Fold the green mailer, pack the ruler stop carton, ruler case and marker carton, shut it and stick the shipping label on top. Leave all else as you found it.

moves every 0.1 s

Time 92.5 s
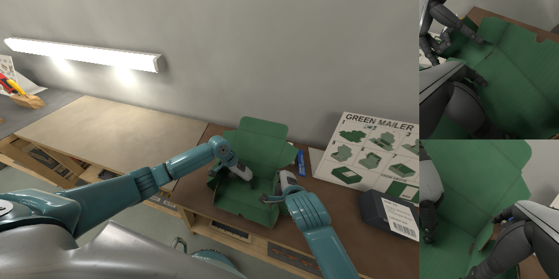C547 R563631308502598520544481588073t515487623i516607623m506543574e578612213 L531644318500600500405500532067t517509622i516398624m507456574e447600296 E519547

R496505490i499487503 Lt498499500
R497507490i500486503
R497509491i500486503 Li499512503
R497510492i500486503
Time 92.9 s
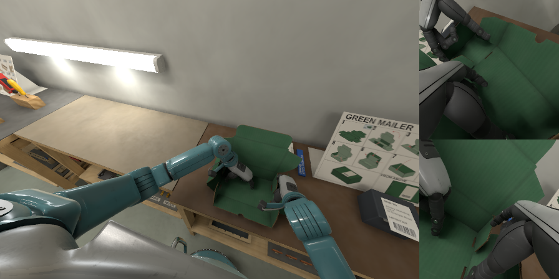C547 R562632304502598521544480588070t515487623i515601624m506543574e578612209 L531644318500600500405500532067t516509622i515398624m507456574e447600296 E519547

R496510493i500487503
R498511495497500501500i501489503
R500510499495500503500i501490502
R501507500491500505500
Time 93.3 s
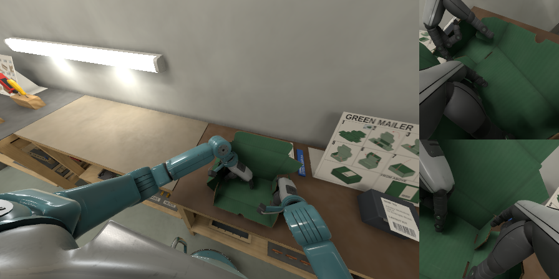C547 R561632302501598520544482588070t515487623i515601625m506543574e577612207 L531644318500600500405500532066t516508622i515398625m507456574e447600296 E519547

R501505500488500508500
R501504499486500510500i501488503
R501504498485499510500 L496516502t500499500
R501505498485499510500i501487503 L496510502
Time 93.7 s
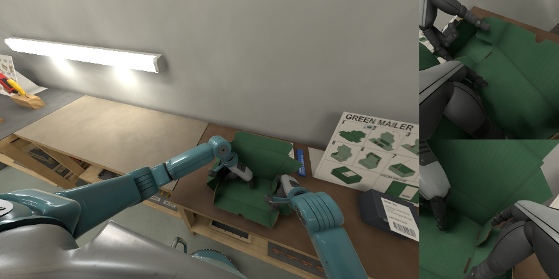C547 R561630301489599507545499589071t515487623i515604624m506543574e578612213 L531644318500600500405500532066t516508622i515398625m507456574e447600296 E519547

R500506498485500510500 L496503502
R499508498488500507500 L496496502t499502501
R499510497 L497492502t500504501i501512502
L499493502t499504501
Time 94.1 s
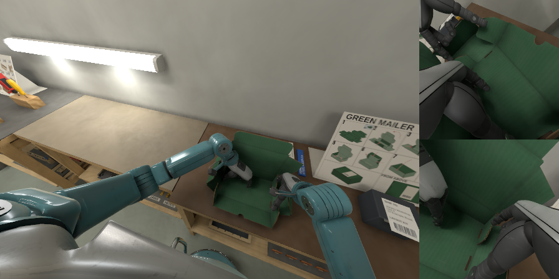C547 R560628301483599500545508589072t515487623i516605624m506543574e577612217 L529641318495600501405495531063t515511623i515410627m507456574e447599297 E519547

Li501491498
Li500486497
Li500486497
hold
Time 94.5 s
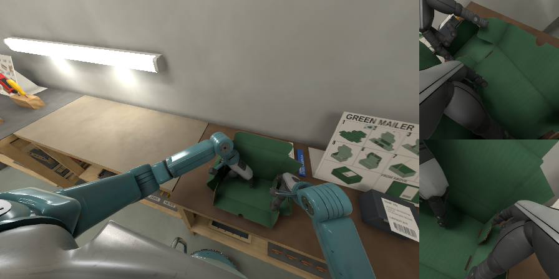C547 R560628301483599500545508589072t515487623i516605624m506543574e577612217 L529641318494600502405494531071t515512623i515396624m507456574e447599297 E519547

hold
L500500500i500499500
L500500499
hold
hold
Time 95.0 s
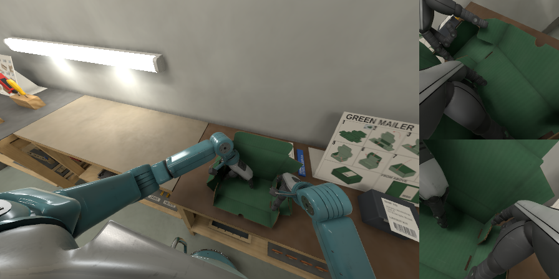C547 R560628301483599500545508589072t515487623i516605624m506543574e577612217 L529641318494600502405494531072t515512623i515395624m507456574e447599297 E519547

hold
hold
hold
Ri500485503
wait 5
Ri499484504
hold
hold
hold
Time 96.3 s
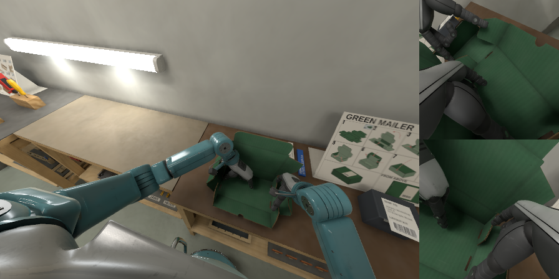C547 R560628301483599500545508589072t515487623i515605624m506543574e577612217 L529641318494600502405494531072t515512623i515395624m507456574e447599297 E519547

Ri500485503
hold
hold
hold
Ri501486503
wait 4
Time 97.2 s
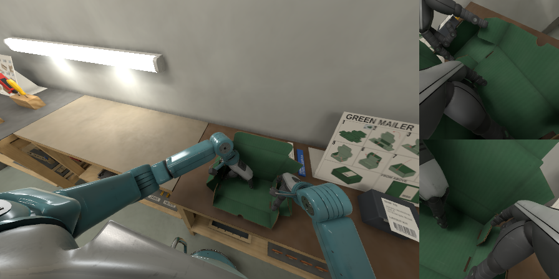C547 R560628301484599500545507589071t515487623i515603624m506543574e577612217 L529641318494600502405494531072t515512623i515395624m507456574e447599297 E519547

L500497501500499500500
R498512498494501502500 L502481499498494498500t500494502i500506502
R497512498494503502500 L504465496497489496500t500489502i500511502
R497512498494504502500 L505460488496487495500t500489501i500512501
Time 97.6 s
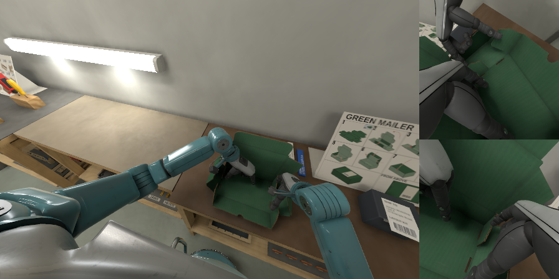C547 R560628301484599501548507587071t515487623i515603624m506543574e577612217 L531631316498600499402498521061t515505625i515403626m507456574e446599297 E519547

R497512498494504503500e497500504 L504465480496486495500t500489500i500511498
R497512498494504503500 L504474472496486495500t500492496i500509492
R497512498494504502500 L503484467496486495500t500491491i500512485
L502495464496486495500t501487483i501511484
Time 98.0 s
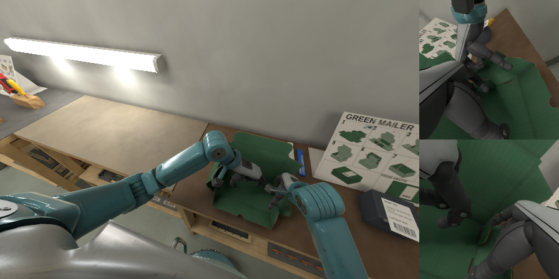C547 R559628301483599502553507584071t515487623i516603624m506543574e575612218 L532621303507600494400507500040t515492620i515418615m507456574e443603292 E519547

Ri500487503 L501506463496486495500i500503492
L501518466496486495500t500495491i501502495
L500527471496486495500t499500499i500500499
R499512498 L498535478497486495500t499497501i500505498m500500498
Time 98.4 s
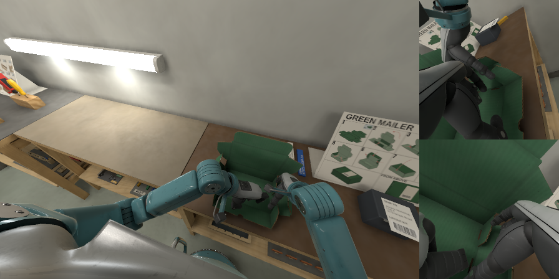C547 R559628301483599502554507584071t515487623i516603624m506543574e575613218 L532629289516598490403513478031t516485609i516422608m507456574e437611277 E519547

L497540484497486495500t500499500i500501500m499500500
L497534491497490496500t501495498i501504499m500500498
L499524497498494497500t501500498i500498500m500500501
L507516505
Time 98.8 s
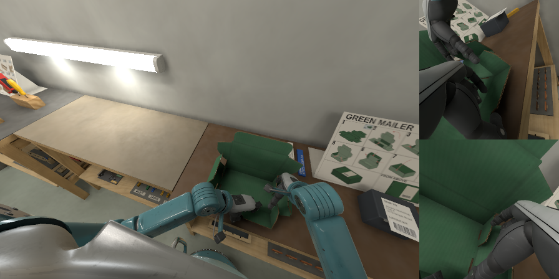C547 R559628302484599502554507584071t515487623i515603624m506543574e575613218 L532642286522597489408517465027t516482607i516424607m506456573e431614263 E519547

L515511509500499500500
L513504509
L506500506t499501500
L503495506
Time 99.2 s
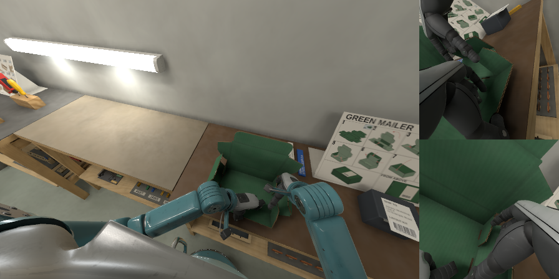C547 R559628302484599502554507584071t515487623i515604624m506543574e575613218 L536643288522597489408517464031t518485607i516422608m506456574e435614265 E519547

L504492507t497499499
L506491509e504498512
L507490510t496498499e503496519
L507491512e505496519
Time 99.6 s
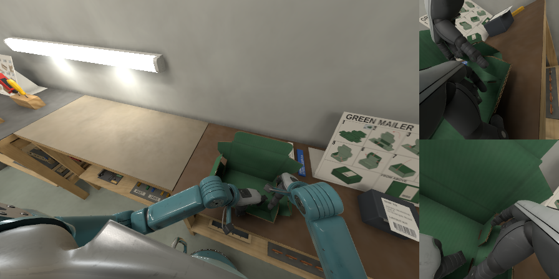C547 R559628302484599502554507584071t515487623i515604624m506543574e575613218 L537639291522597490408517464031t516485607i516422608m506456574e436613269 E519547

L508492513t497497499
L509493514
L510493514e507494516
R499512498495500502500 L509495515e507494517
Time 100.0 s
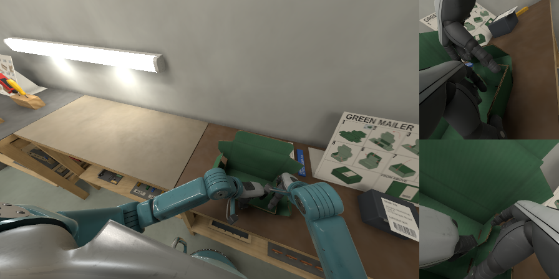C547 R559628302484599502554507584071t515487623i515603624m506543574e575613218 L540637296522597490408517464030t515485607i516422608m506456574e439612274 E519547

R499513497496500501500 L508497514e507495513
R498515497499500500500 L506498509
R498517496501500499500 L504499505t499497499
R498518496501499498500
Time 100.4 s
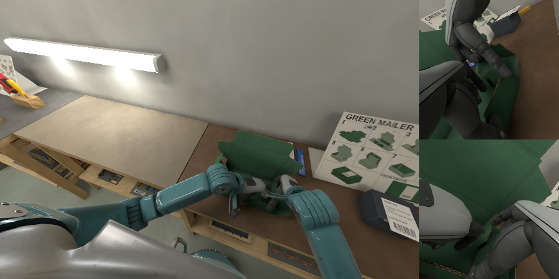C547 R559630301488599510554498584072t515487623i515604624m506543574e575613214 L542636299522597490408517464030t515484607i516422608m506456574e441610278 E519547

R499518497501499498500t500501500 L502499502
R499518498501500498500 Lt499498499
R500518499500500499500 L501499502
R500516499t500502501 L498499500t499499499
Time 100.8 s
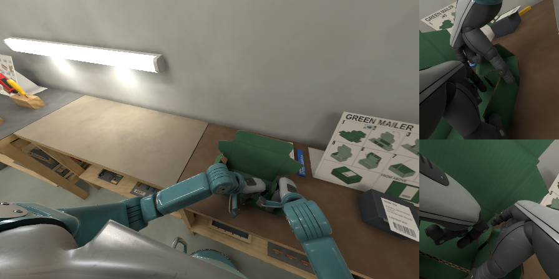C547 R559631302494598518554488583072t515486622i515604624m506543574e575613209 L542636299522597490408517464029t515483607i516422608m506456574e441610278 E519547

L493496498
L489487498t500500499
Rt500504501 L486477500t501501500
Rt500505502 L482470504t501502501
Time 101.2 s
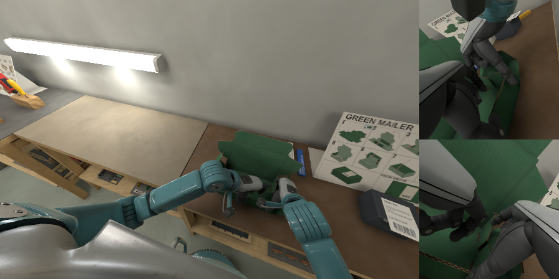C547 R559632301494598518554488583073t515486622i516604624m506543574e575613208 L536629298522597490408518464028t515482606i516422608m506456574e438610278 E519547

Rt500505502 L478468509500499500500
Rt500505502 L476471518500493500500
L474476526501488500500
Rt500507502 L471483532502485500500
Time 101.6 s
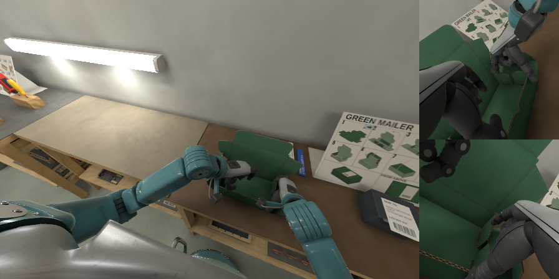C547 R559632301493598518554488583073t515486623i516605624m506543574e575613208 L525617306524597494413519454030t516484607i516422608m506456574e432608282 E519547

L469489534502484500500
L468494535501484499500
L467497535501484499500
L466500535502484500500
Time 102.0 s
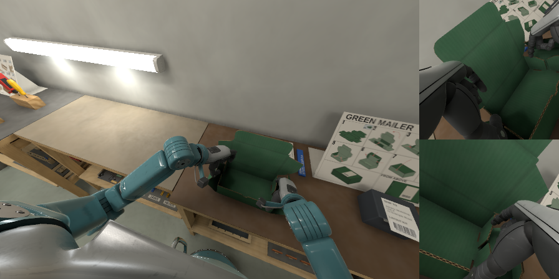C547 R559632301494598518554488583071t515488623i516605624m506543574e575613208 L511614321526597502427521435030t516484607i516422608m506456574e422606281 E519547

L467503535502484500500
L468508534502484500500
L470513531502485500500
L479515521502488500500
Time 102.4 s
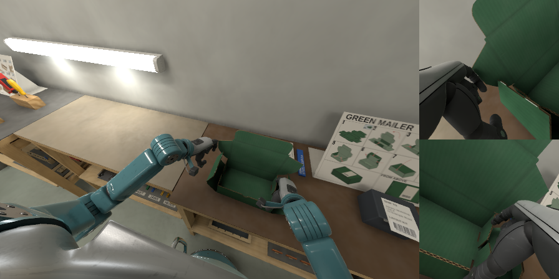C547 R559632301494598518554488583071t515488623i516606624m506543574e575613208 L498618335525596511443523421030t516484607i516422608m506456574e415605278 E519547

Ri499484503 L490514511501492500500
Rt500504500 L497509504
hold
L501501501
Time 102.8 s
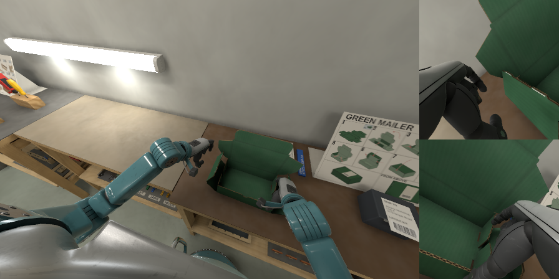C547 R559632301494598518554488583070t515489623i515606623m506543574e575613208 L496620336525596512447524418030t516484607i516422608m506456574e414606275 E519547

Rt500504501
R500513499494500502500t500504501
hold
L502500501
hold
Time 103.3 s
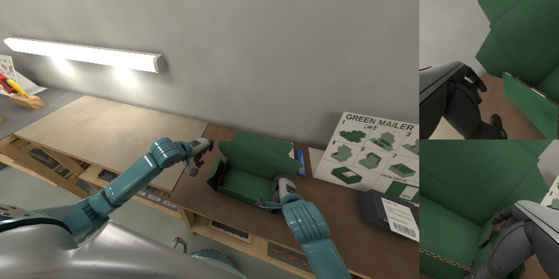C547 R559632301494598518554487583070t515490623i515607623m506543574e575613208 L496620336525596512447524418030t516484607i516422608m506456574e414606275 E519547

hold
hold
Rt501504501i500483504
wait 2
R501512499
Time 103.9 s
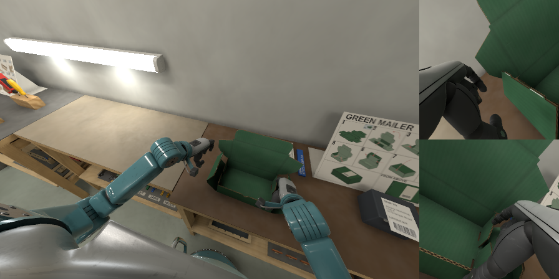C547 R559632301494598518554488583070t516490623i515607623m506543574e575613208 L496620336525596512447524418030t516484607i516422608m506456574e414606275 E519547

hold
R501511499
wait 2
R500511499
Rt500504501
Lt501501501i500499502
Lt502505508i499494510
Lt502514515i498483516
